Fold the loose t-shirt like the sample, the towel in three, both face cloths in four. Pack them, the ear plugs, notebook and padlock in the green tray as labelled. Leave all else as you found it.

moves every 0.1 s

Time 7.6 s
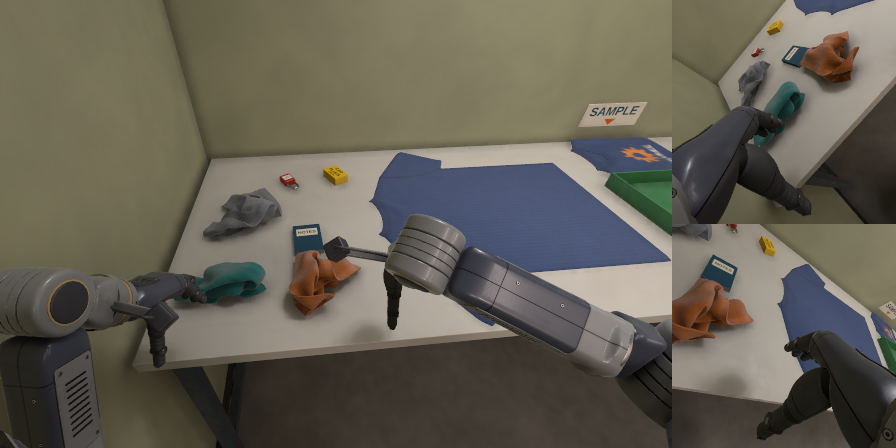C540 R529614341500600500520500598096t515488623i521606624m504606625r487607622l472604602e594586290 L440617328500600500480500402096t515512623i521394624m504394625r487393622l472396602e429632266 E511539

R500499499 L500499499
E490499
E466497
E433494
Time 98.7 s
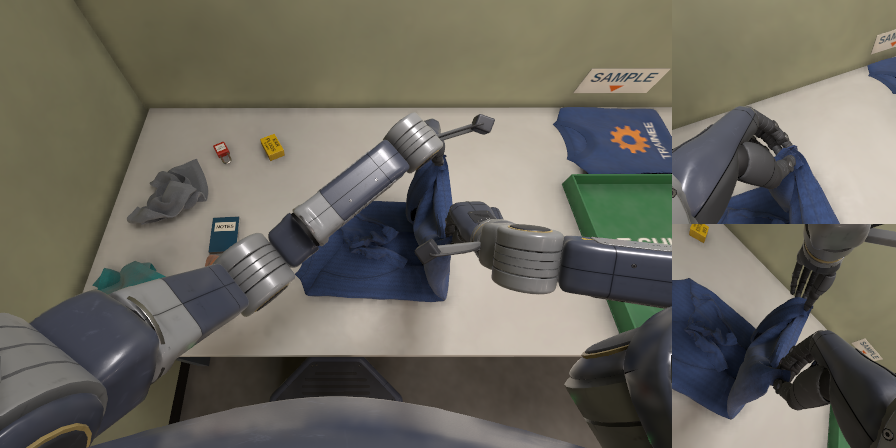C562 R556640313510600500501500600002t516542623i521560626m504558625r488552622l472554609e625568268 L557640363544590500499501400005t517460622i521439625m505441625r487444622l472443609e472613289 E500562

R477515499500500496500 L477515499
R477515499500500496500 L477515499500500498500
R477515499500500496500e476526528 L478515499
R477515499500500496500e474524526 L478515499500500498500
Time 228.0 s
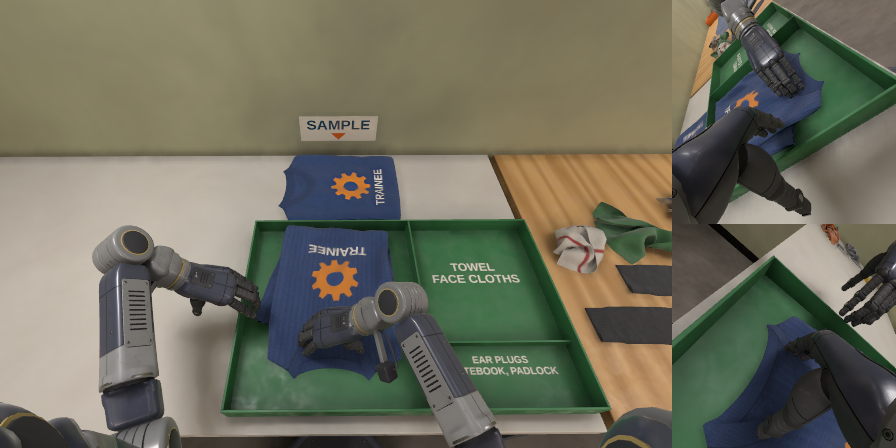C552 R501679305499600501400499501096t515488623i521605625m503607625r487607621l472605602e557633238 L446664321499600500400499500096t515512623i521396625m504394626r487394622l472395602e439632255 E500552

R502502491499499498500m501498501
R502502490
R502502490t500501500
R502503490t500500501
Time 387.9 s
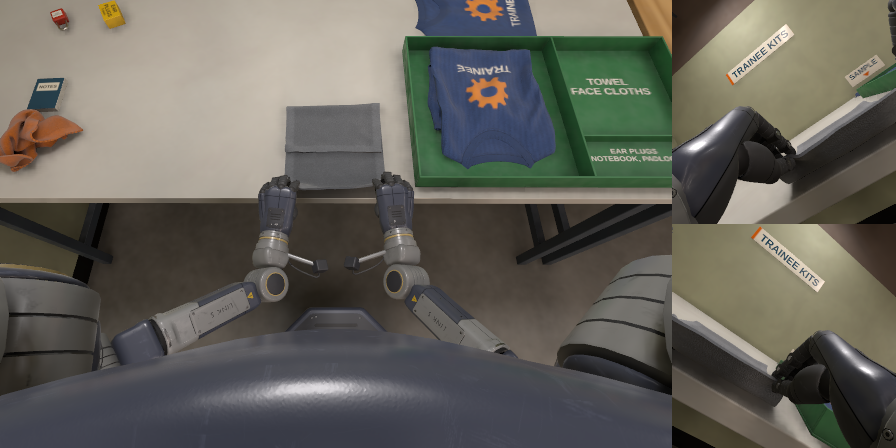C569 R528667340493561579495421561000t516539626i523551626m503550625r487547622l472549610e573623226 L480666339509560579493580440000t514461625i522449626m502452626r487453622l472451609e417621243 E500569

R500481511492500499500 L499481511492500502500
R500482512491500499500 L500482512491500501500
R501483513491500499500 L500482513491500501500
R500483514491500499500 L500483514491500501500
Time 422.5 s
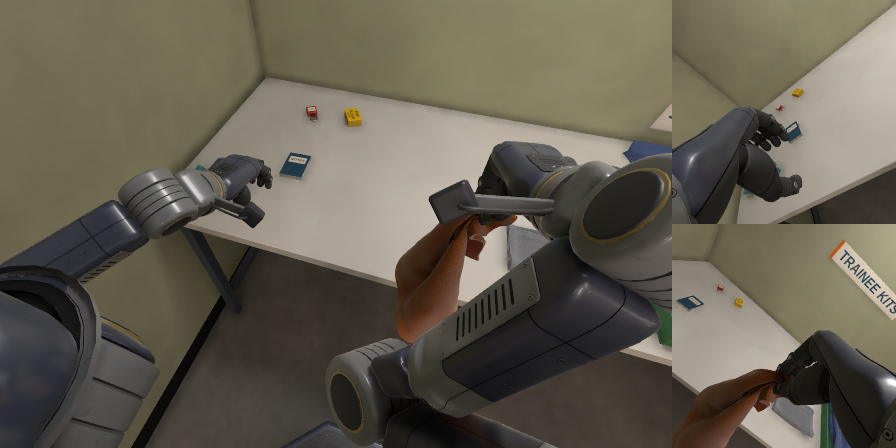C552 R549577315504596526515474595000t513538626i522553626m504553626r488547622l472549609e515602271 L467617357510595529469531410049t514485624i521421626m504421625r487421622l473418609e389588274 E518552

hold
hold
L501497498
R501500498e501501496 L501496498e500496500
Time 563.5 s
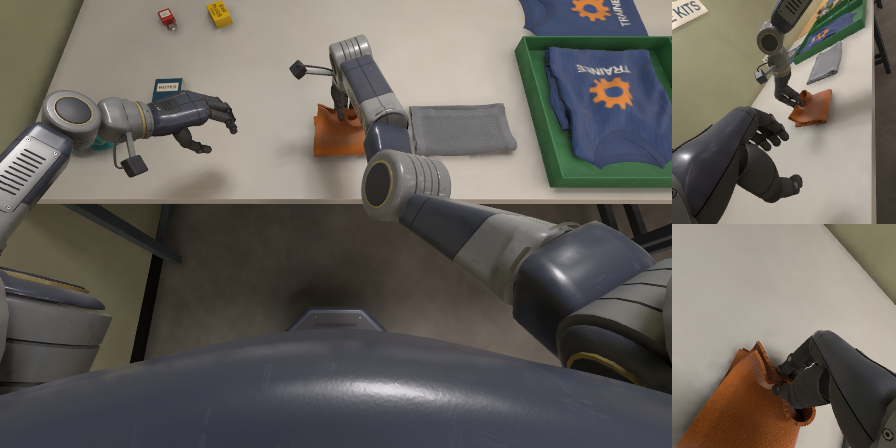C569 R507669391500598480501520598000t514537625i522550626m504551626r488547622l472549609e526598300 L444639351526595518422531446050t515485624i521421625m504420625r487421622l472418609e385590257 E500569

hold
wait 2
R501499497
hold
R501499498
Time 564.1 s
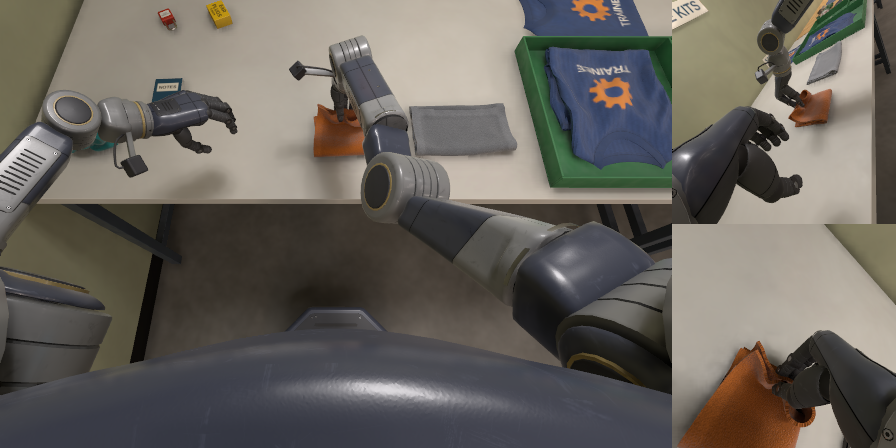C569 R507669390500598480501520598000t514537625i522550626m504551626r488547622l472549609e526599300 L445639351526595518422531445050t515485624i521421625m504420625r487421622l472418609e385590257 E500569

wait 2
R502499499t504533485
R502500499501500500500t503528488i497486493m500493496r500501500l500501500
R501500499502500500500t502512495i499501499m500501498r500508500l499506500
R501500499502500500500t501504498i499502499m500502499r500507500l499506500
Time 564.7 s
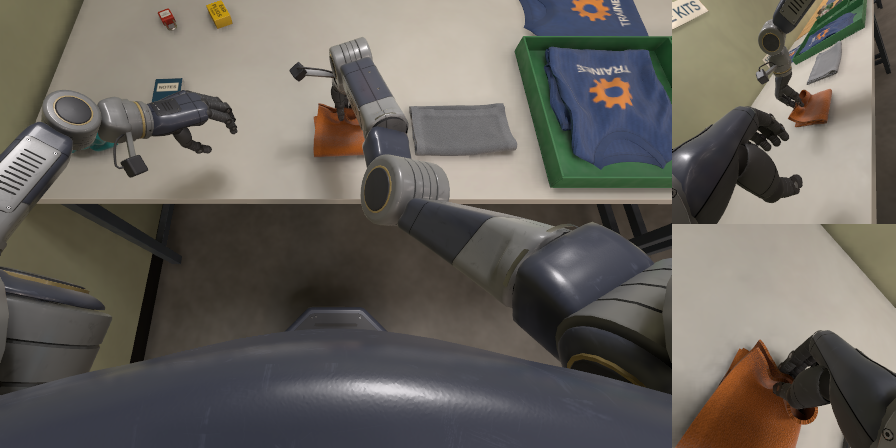C569 R507669391500598482501518598001t514538625i521554626m503553625r488552622l472552609e526600299 L444639351526595518422531445050t515485624i521421625m504420625r487421622l472418609e385590257 E500569

R502500499502500500500t501493499i501513500m501511500r500510500l500514500
R502500499502500500500t501496500i500505499m501506501r500505500l500506500
R501500499502500500500t501488500i500511499m501514500r500509499l501510500
R501500499t500495500i500503499m500504500r500506500l501505500
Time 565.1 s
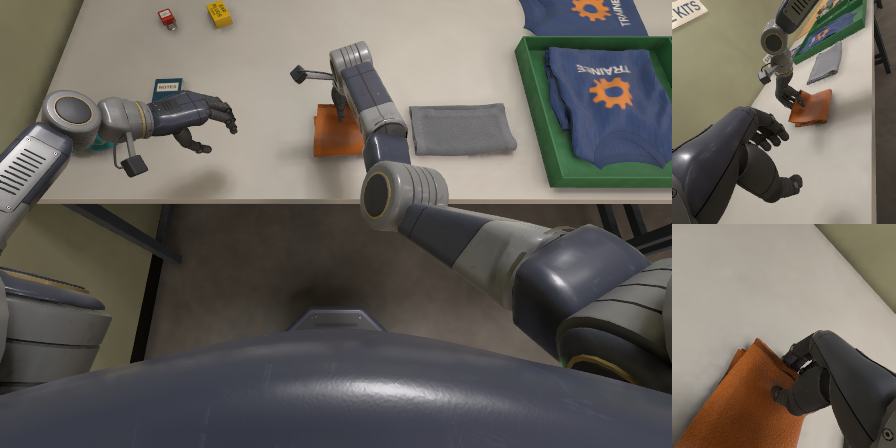C569 R507669391500599484501516599020t515530624i521564625m505565625r488561621l472564609e526601298 L444639351526595518422531445050t515485624i521421625m504420625r487421622l472418609e385590257 E500569

R501500499502501500500t500492500i500507500m500507500r500510500l500509500
R502500499l500507500
R501500499r500505500
hold
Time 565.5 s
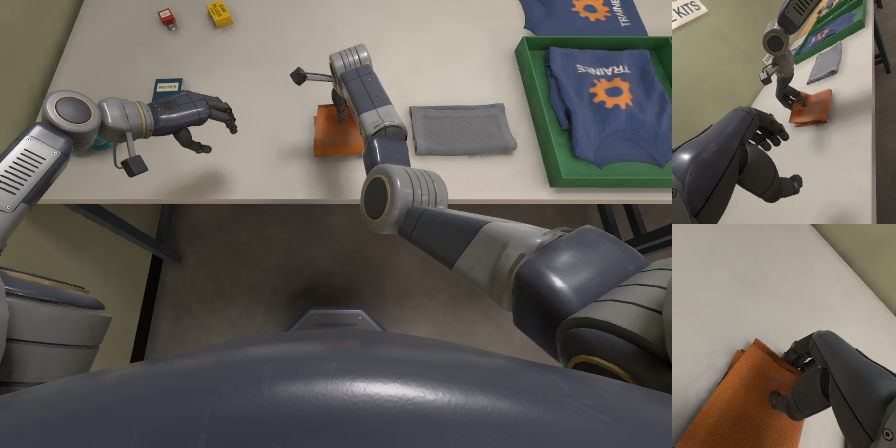C569 R507670391500599486502514599030t515525624i521569625m504569625r487569622l472572609e526602297 L444639351526595518422531445050t515485624i521421625m504420625r487421622l472418609e385590258 E500569

R501499499
hold
R501499499501499500500t500498500i500501500m500502500r500502500l500501500
R502498501502499500500
R502497504504500500500t500496500i500504500m500504500r500504500l500504500
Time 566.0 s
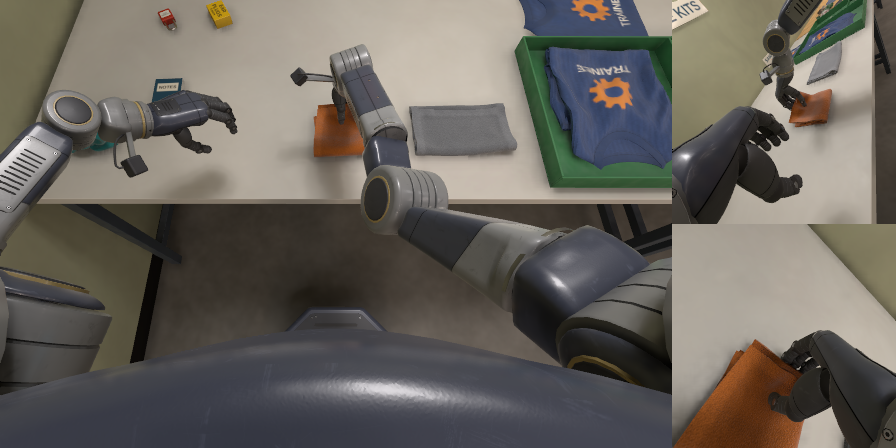C569 R508669392500599488501512599033t515523624i521570625m504571625r487571622l472573609e526602297 L444639351526595518422531445050t515485624i521421625m504420625r487421622l472418609e385590257 E500569

R503496507506500500500
R504495508507500500500t500496500i500504500m500503500r500503500l500504500
R504493505506500500500t500498500
R503492500505500500500t500498500i500502500m500502500r500502500l500502500
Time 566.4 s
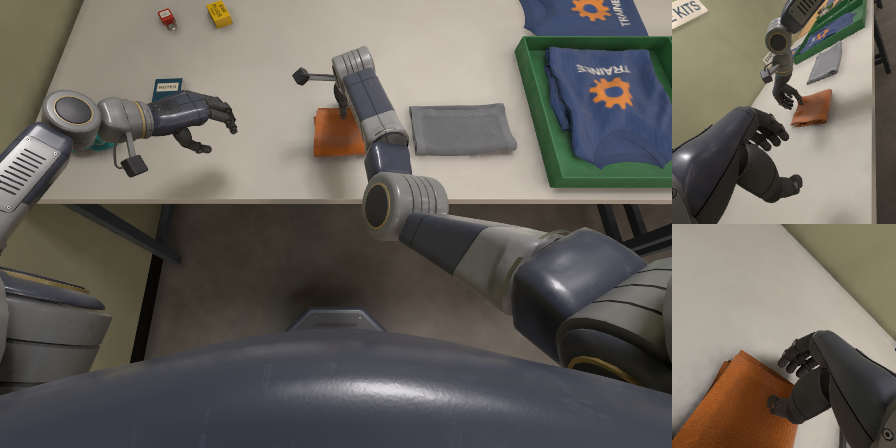C569 R509667396500600497501503600040t515519624i521575625m504574625r487575622l472577609e527604295 L444639351526595518422531445050t515485624i521421625m504420625r487421622l472418609e385590257 E500569

R503490497504500500500
R504489497503500500500t500498500i500501500e496505492
R503487497503500500500r500501500e495503493
R503486496503500500500m500501500l500501500
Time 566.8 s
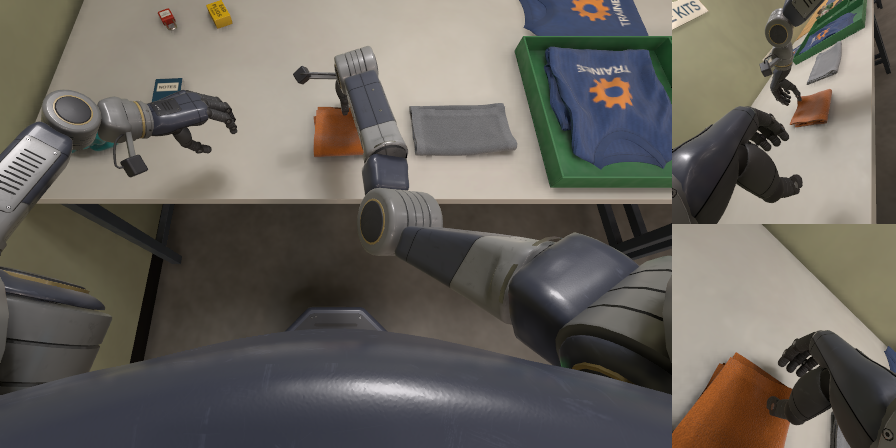C569 R510662395501600502501498600043t515518624i521576625m504576625r487576622l472578609e525607291 L444639351526595518422531445050t515485624i521421625m504420625r487421622l472418609e385590258 E500569

R503488496502500500500
R502491497
R501495498501500500500
hold
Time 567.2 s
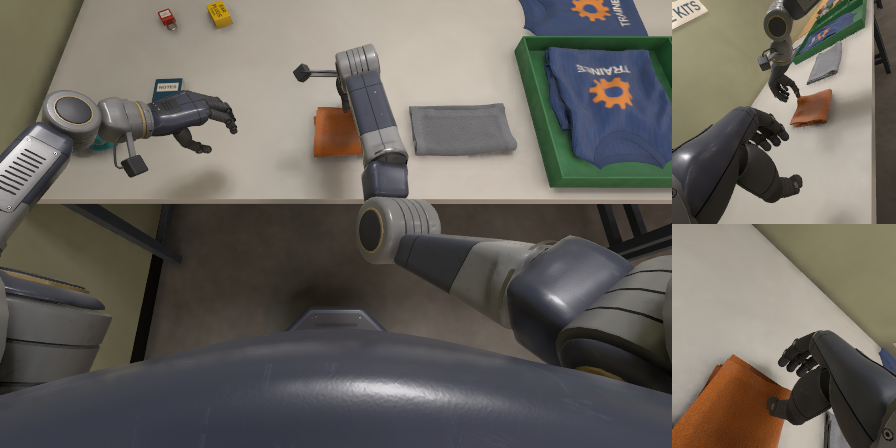C569 R510659394501600504501496600044t515517624i521576625m504576625r487577622l472579609e525608289 L444639351526595518422531445050t515485624i521421625m504420625r487421622l472418609e385590258 E500569

hold
hold
B504499500
B514498500
B526496500
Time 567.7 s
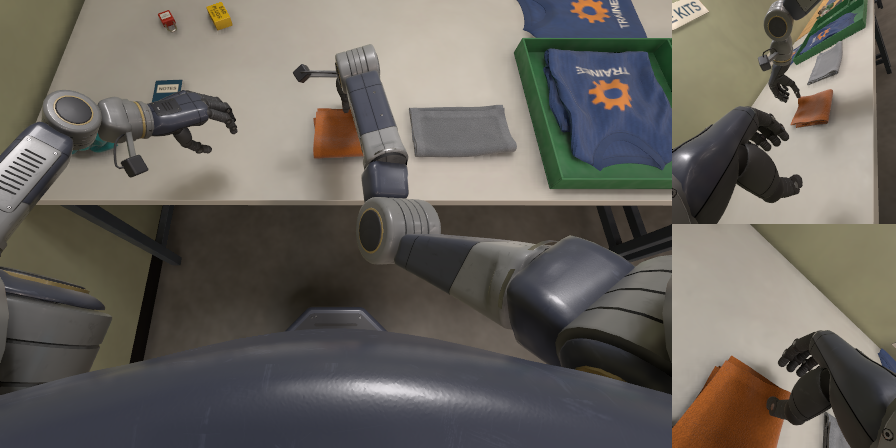C569 R510659395501600504501496600044t515517624i521576625m504576625r487577622l472579609e525608291 L445639352526595518422531446050t515485624i521421625m504420625r487421622l472418609e386590260 E500569

B534494500
R502503503 B536493500
B531494500
B520497500
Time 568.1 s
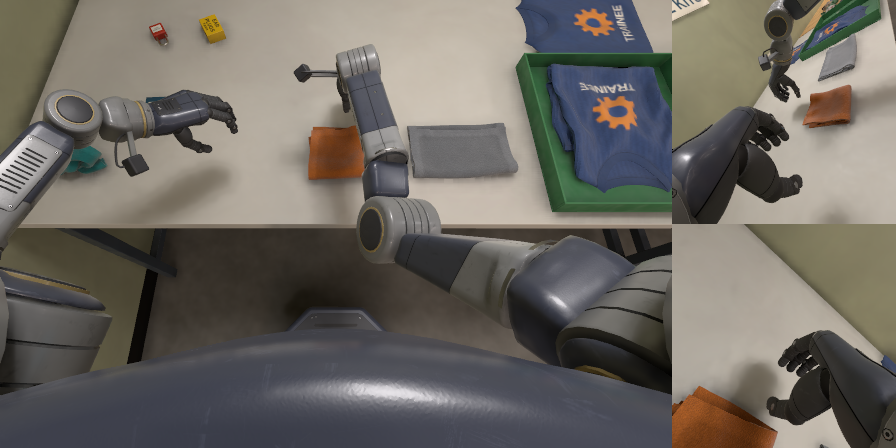C569 R510660394501600503501497600044t515517624i521576625m504576625r487577622l472579609e524608287 L445640351526595517422531445050t515485624i521421625m504420625r487421622l472418609e385590256 E500569

hold
hold
hold
hold
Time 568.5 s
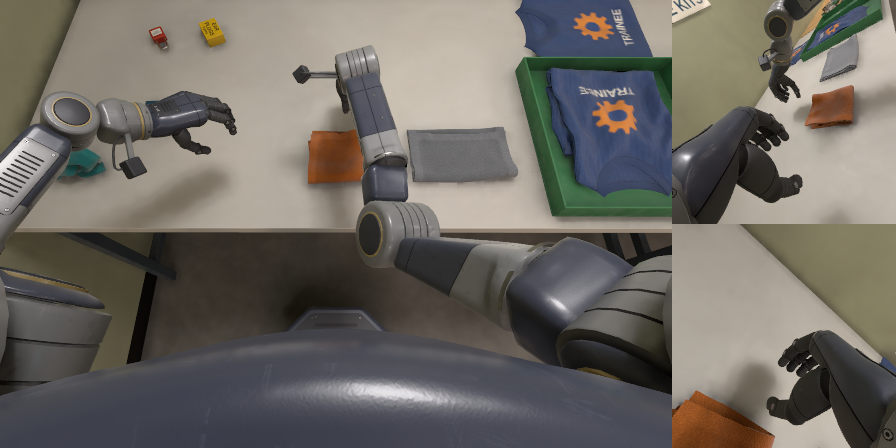C569 R510659394501600504501496600044t515517624i521576625m504576625r487577622l472579609e525609289 L444639351526595518422531446050t515485624i521421625m504420625r487421622l472418609e386590258 E500569

hold
hold
hold
hold
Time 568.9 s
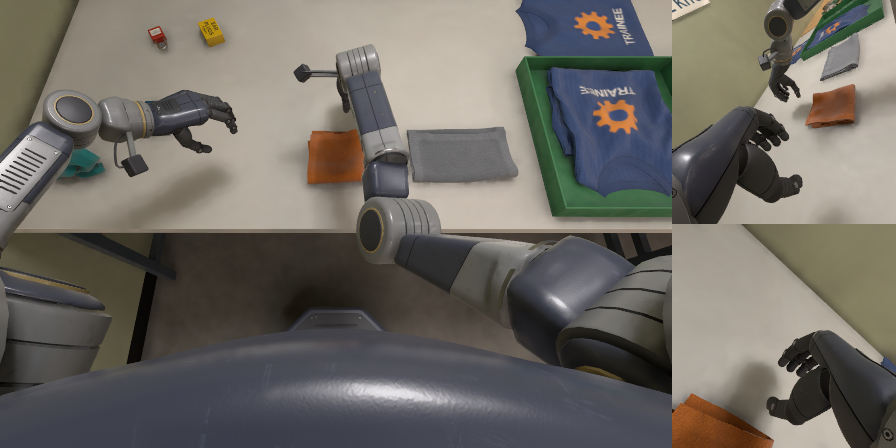C569 R510660394501600504501496600044t515517624i521576625m504576625r487577622l472579609e525608288 L444640351526595517422531445050t515485624i521421625m504420625r487421622l472418609e385590257 E500569

L500498496
hold
R500500498499500500500
R498501496498500500500 L502500501
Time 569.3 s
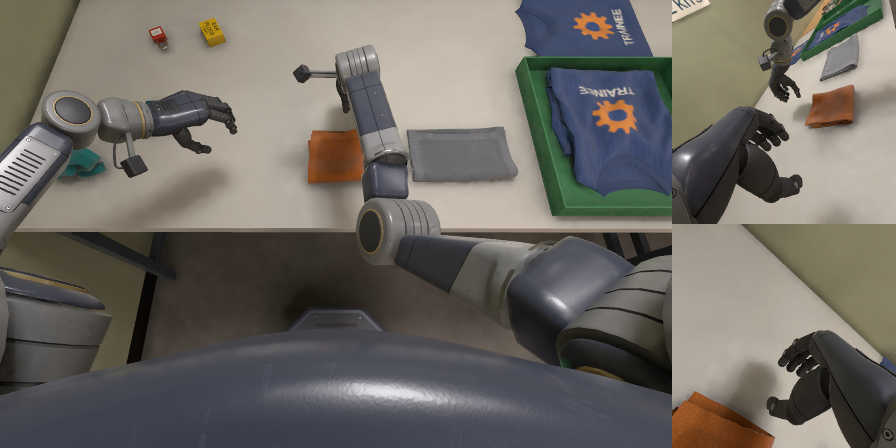C569 R510659394501600503501497600044t515517624i521576625m504576625r487577622l472579609e525608289 L444639351526595518422531446050t515485624i521421625m504420625r487421622l472418609e385590258 E500569

R495502492496500500500
R492503487493500500500
R491505485491500501500
R492507486491500501500
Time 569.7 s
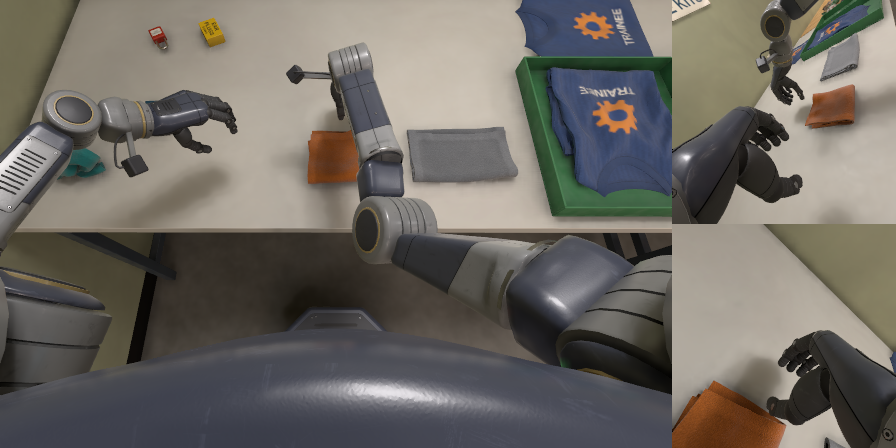C569 R506661389500600494501506600044t515517624i521576625m504576625r487577622l472579609e523607289 L445639351526595518422531445050t515485624i521421625m504420625r487421622l472418609e386590258 E500569

R493508487491500500500
R494508488491500500500
R496509490491500500500 L501499499
R497510491492500500500
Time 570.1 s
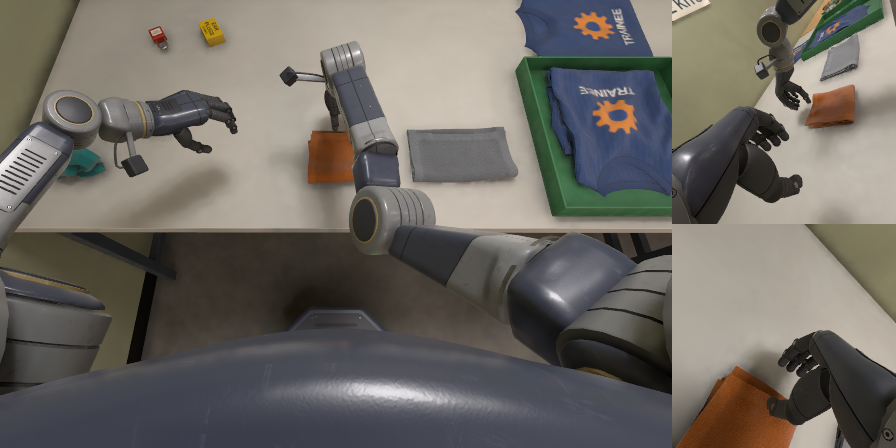C569 R503665384500598480501520598044t515517624i521576625m504576625r487577622l472579609e522604292 L445639351526595518422531445050t515485624i521421625m504420625r487421622l472418609e386590258 E500569

R499512491492500501500
R499514491492500501500
R500514493494500500500
R500511496496500500500
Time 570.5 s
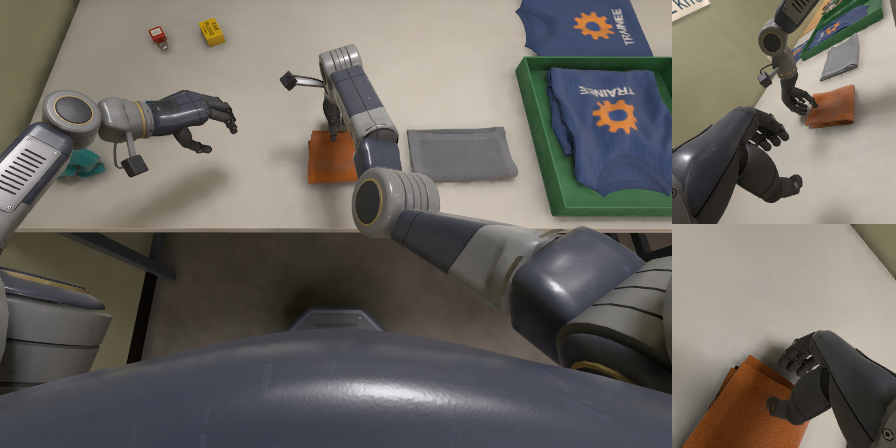C569 R502671380500595469501531595044t515517624i521576625m504576625r487577622l472579609e523601296 L445639351526595518422531445050t515485624i521421625m504420625r487421622l472418609e385590258 E500569

R501508497497500500500
R501503498498500500500
hold
hold
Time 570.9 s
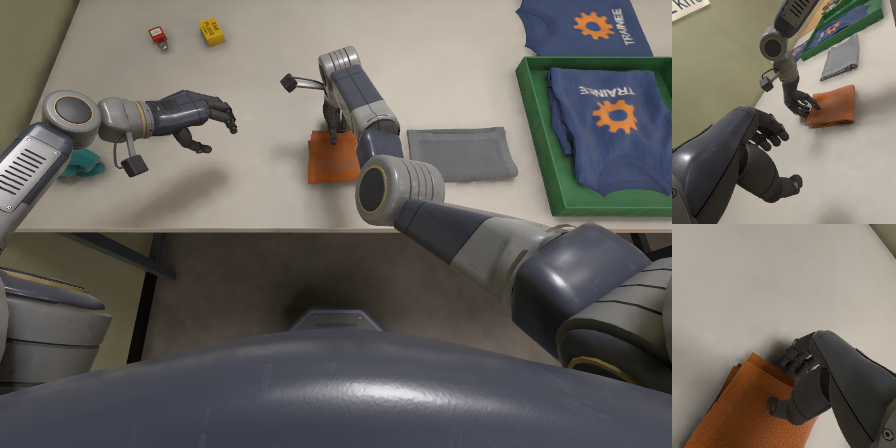C569 R502674380500594466501534594044t515517624i521576625m504576625r487577622l472579609e524599299 L445639351526595518422531445050t515485624i521421625m504420625r487421622l472418609e385590257 E500569

R501499498
R501499497
R501499496
R501499495
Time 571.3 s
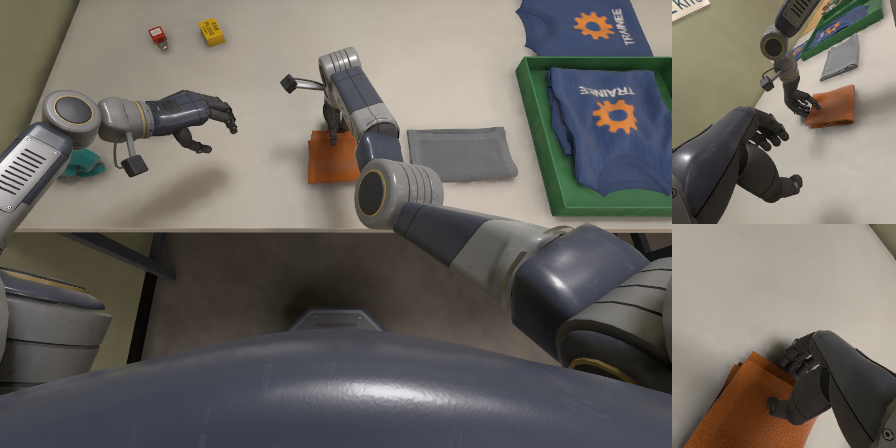C569 R502674379500594466501534594044t515517624i521576625m504576625r487577622l472579609e524600298 L445639351526595518422531445050t515485624i521421625m504420625r487421622l472418609e385590258 E500569

R501499493
R501499493
R501499493
R501499493
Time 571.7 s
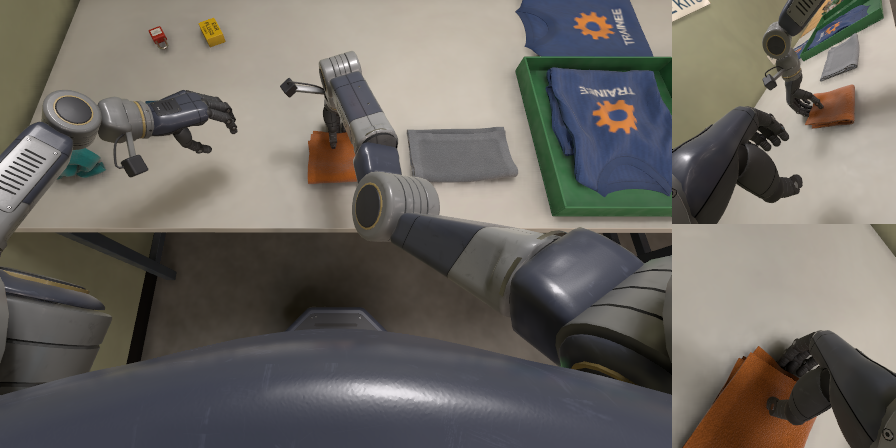C569 R502674377500594466501534594044t515517624i521576625m504576625r487577622l472579609e523602295 L445639351526595518422531445050t515485624i521421625m504420625r487421622l472418609e386590258 E500569

R501499493
R501499493
R501499494
R501499495
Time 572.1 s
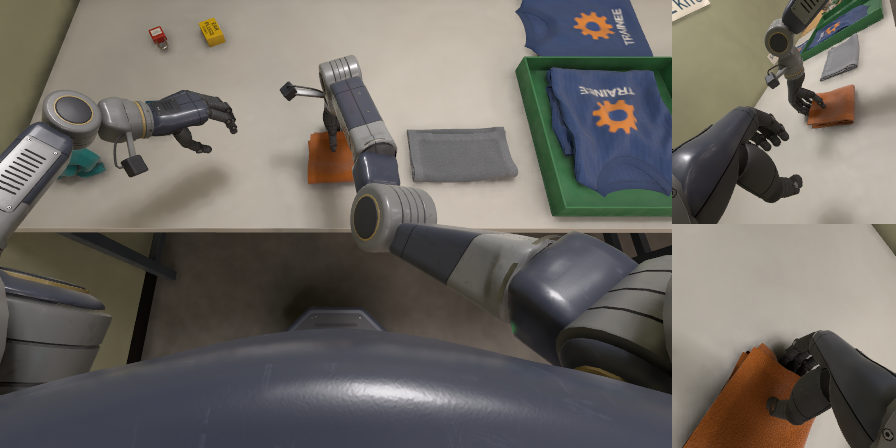C569 R502674374500594466501534594044t515517624i521576625m504576625r487577622l472579609e523605292 L445639351526595518422531445050t515485624i521421625m504420625r487421622l472418609e386590258 E500569

hold
hold
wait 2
R500499504t500498500i500502500m500501500r500502500l500502500
R500497510501500500500t500496500i500504500m500503500r500504500l500504500
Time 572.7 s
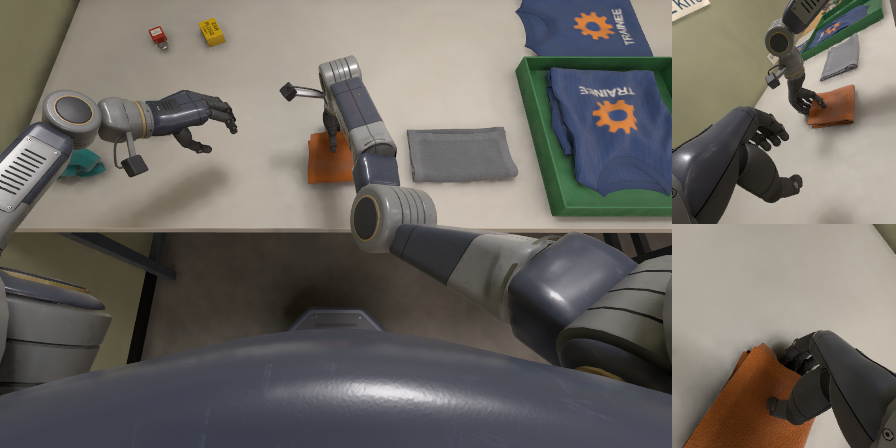C569 R502674375500594466501534594045t515517624i521576625m504577625r487577622l472579609e523604293 L445639351526595518422531445050t515485624i521421625m504420625r487421622l472418609e385590258 E500569

R501493512502500500500l500503500
R502489510504500500500i500503500m500503500r500503500l500502500
R504482507506500500500
R505477503508500500500t501498500m500502500l500502500
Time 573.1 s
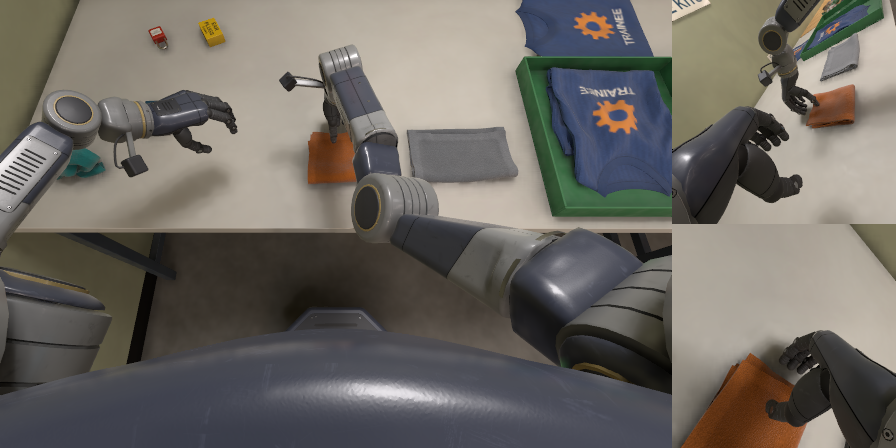C569 R503669380500596471501529596052t514514624i521580625m504580625r487581622l472583609e523603294 L445639351526595518422531445050t515485624i521421625m504420625r487421622l472418609e385590257 E500569

R506476500508500501500i500501500
R506478498507499501500
R508480498506497500500e497507488
R508482497506496500500
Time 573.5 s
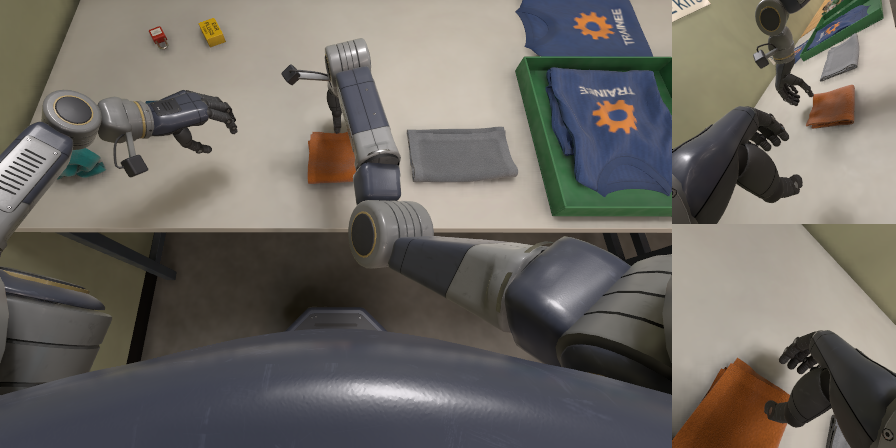C569 R505659380500598482499518598054t515512624i521581625m504581625r487581622l472584609e522608287 L445639351526595518422531446050t515485624i521421625m504420625r487421622l472418609e385590258 E500569

R509482495506495501500
R511482493505495501500
R512483492505495501500
R513484491506495501500
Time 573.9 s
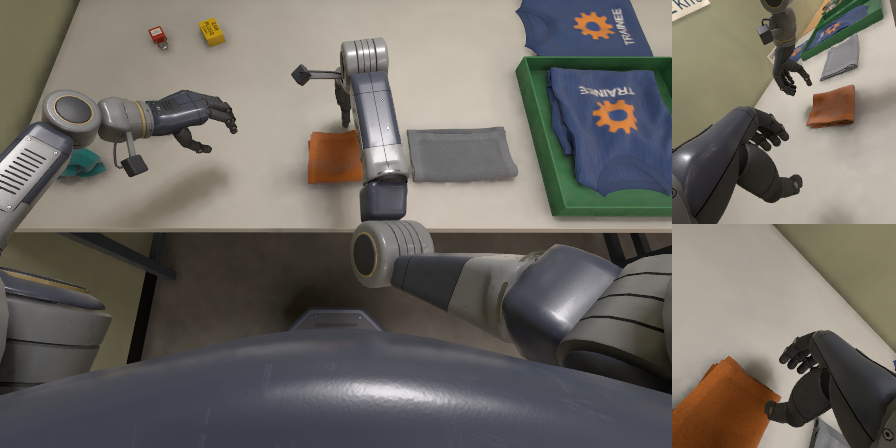C569 R509652378500600491491509599054t515512624i521581625m504581625r487581622l472584609e523612281 L445639351526595518422531445050t515485624i521421625m504420625r487421622l472418609e386590258 E500569

R514484490506495501500
R515485489505495501500
R516486487505495500500
R517486485505495500500
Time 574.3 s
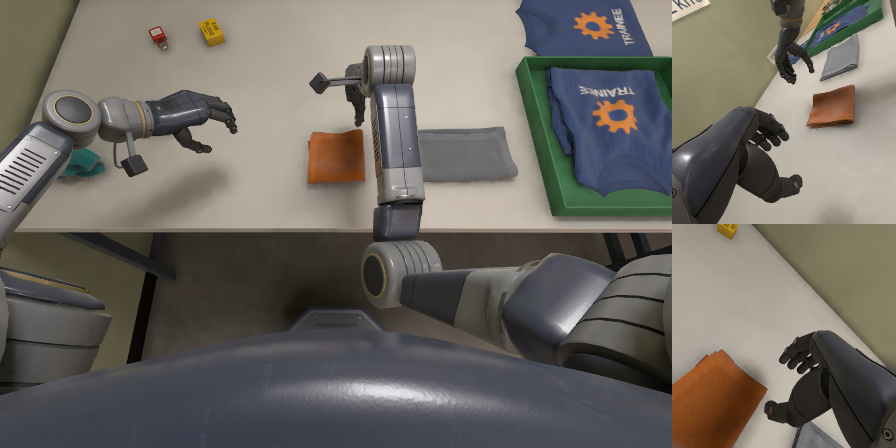C569 R515645374500600500483500599054t515512624i521581625m504581625r487581622l472584609e527618275 L444639351526595518422531445050t515485624i521421625m504420625r487421622l472418609e385590258 E500569

R518486484505495501500
R519488483505495501500
R516491485504496501500
R512494489503497501500
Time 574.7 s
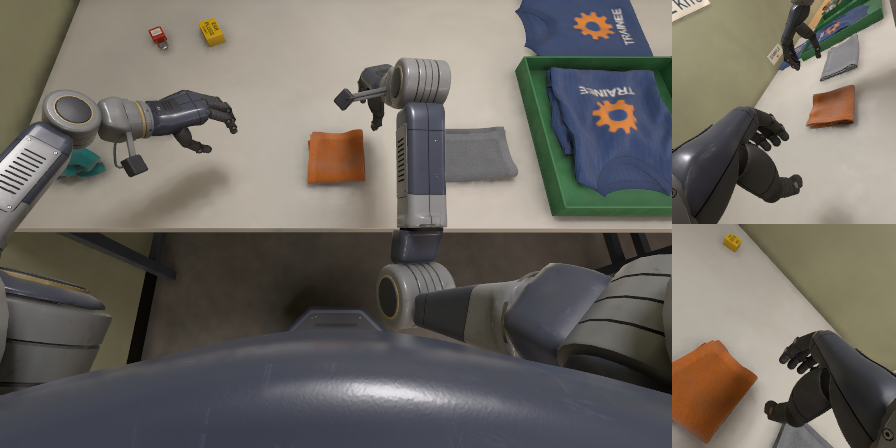C569 R523640368498600508476492597054t515512624i521581625m504581625r487581622l472584609e532622269 L444639351526595518422531446050t515485624i521421625m504420625r487421622l472418609e385590258 E500569

R507497494
hold
hold
hold
